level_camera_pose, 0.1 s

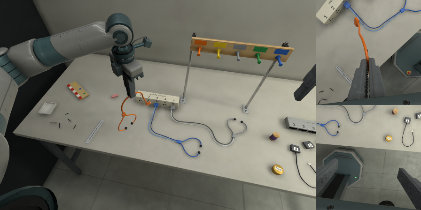R 397 299 257, 0 100 0, 96 0 -27, 128. L -105 501 465, 0 100 1, 64 0 -76, 5. Camera 808, 0 78 63, 100 0 0
R599575314500600500596500473128 L474625366500600501564500424005

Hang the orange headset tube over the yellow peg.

L487615369500600505549504413000
